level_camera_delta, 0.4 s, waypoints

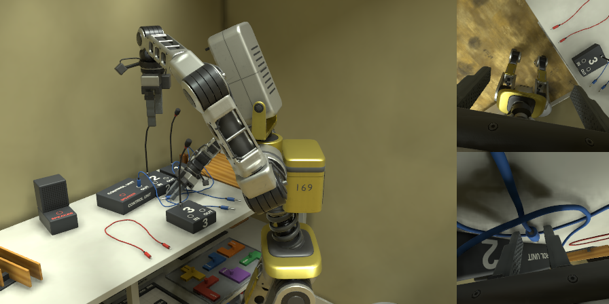R -242 872 1791, -64 68 -35, 48 0 -88, 30. L -201 366 1251, 0 100 0, 2 0 100, 110. Base. Camera 1688, 0 35 94, 100 0 0

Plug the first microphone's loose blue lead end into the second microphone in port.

R500500500500500500470 L500500501 B500500500
